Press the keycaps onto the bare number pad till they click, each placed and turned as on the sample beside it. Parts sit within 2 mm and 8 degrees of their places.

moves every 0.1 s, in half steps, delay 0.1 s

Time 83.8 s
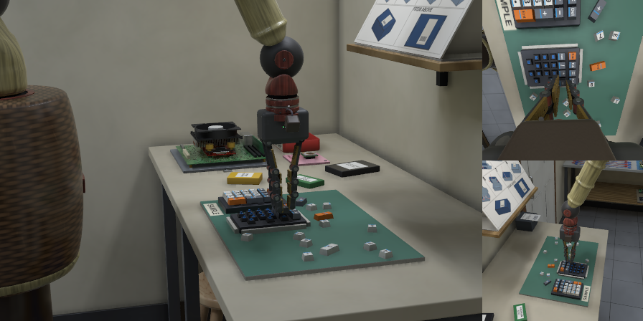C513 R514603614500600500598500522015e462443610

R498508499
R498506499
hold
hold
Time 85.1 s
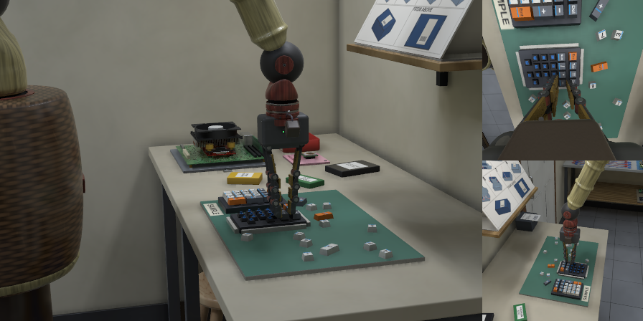C513 R514605614500600500598500522020e463445610

R498490499
R498490499
hold
hold
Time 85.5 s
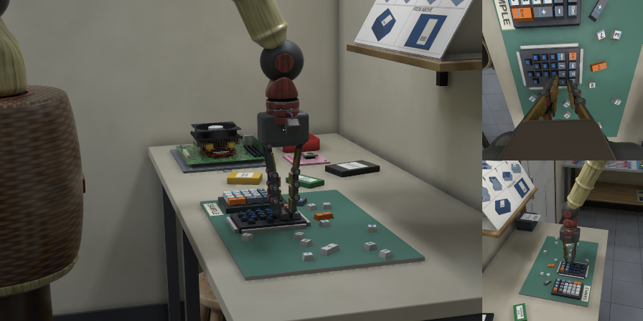C513 R514604614500600500598500522020e462444610

hold
R500496500501500498480
hold
hold
hold
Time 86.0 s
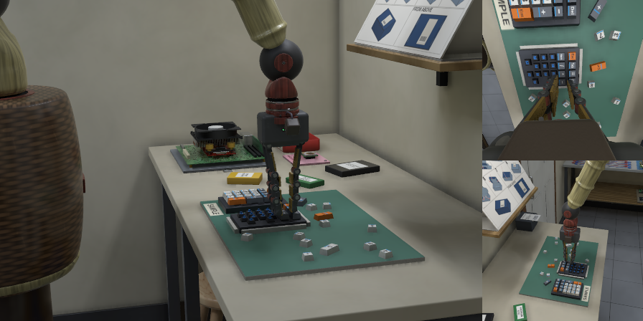C513 R515604614500600500598500522020e462444610

hold
hold
hold
hold
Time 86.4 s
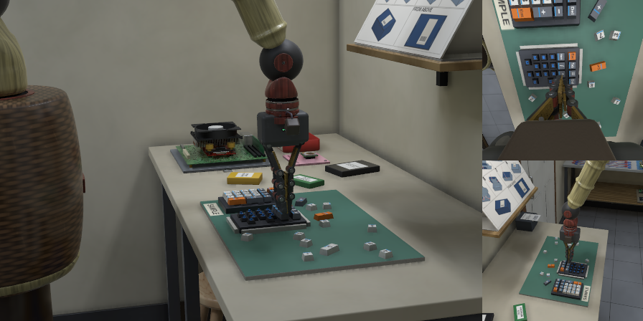C513 R515604614500600500598500522000e462444610

R497500501
R497504503
R496510505
R497516503
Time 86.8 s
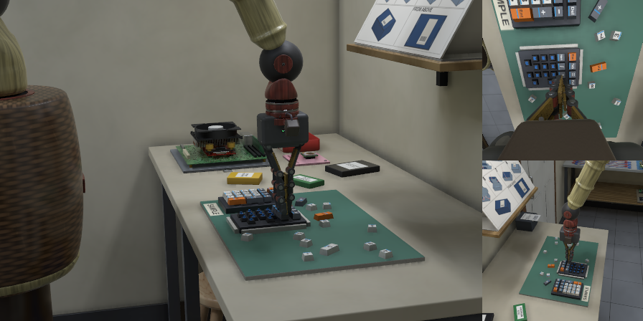C513 R514605615500600500598500522000e462445610

R496520501
R496522501
R496524501
Re527520503
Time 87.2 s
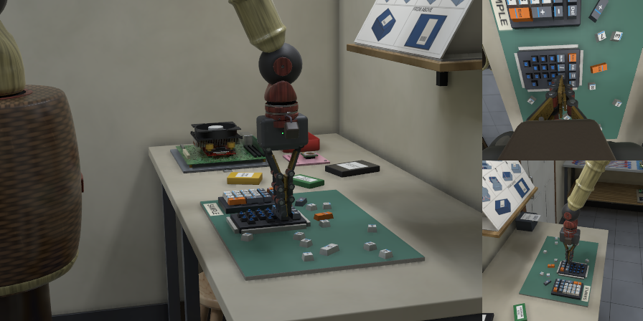C513 R515606615501600500598499522000e463446611

hold
hold
hold
R496512501500500500518
R496500501
